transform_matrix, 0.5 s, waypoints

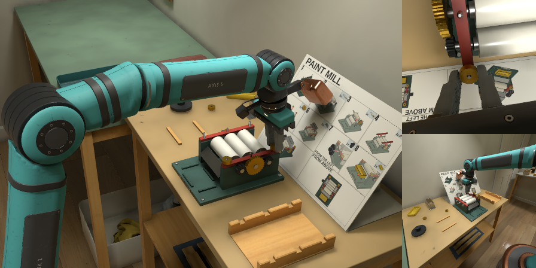R 722 266 110, 14 5 -99, -31 95 0, 23. Camera 280 -737 844, 20 81 -55, 97 -23 1
matrix: -0.940 -0.312 0.141 0.722 -0.308 0.950 0.048 0.266 -0.149 0.001 -0.989 0.110; gripper: 0.023

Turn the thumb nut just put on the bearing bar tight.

matrix: -0.615 0.782 0.100 0.723 0.773 0.623 -0.123 0.268 -0.158 0.002 -0.987 0.110; gripper: 0.000
